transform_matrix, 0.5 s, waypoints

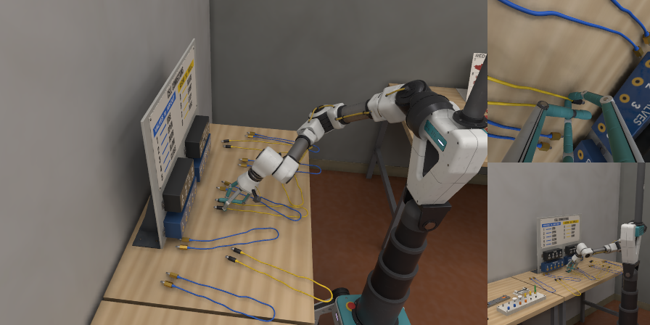R 641 -209 10, 49 -9 -86, 85 -15 50, 24, tips 0 41 169, 6 2 198, -7 2 198. Base. Camera 672 849 1052, -7 -79 -61, -100 6 3
matrix: 0.173 0.851 0.495 0.641 0.985 -0.150 -0.087 -0.209 0.000 0.503 -0.865 0.010; gripper: 0.024; thumb: 0.000 0.041 0.169; index: 0.006 0.002 0.198; middle: -0.007 0.002 0.198
base: 0.000 0.000 0.000

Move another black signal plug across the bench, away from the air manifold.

matrix: 0.165 0.978 0.125 0.616 0.986 -0.164 -0.019 -0.205 0.002 0.126 -0.992 0.032; gripper: 0.045; thumb: 0.000 0.041 0.170; index: -0.023 -0.001 0.186; middle: 0.022 0.001 0.186
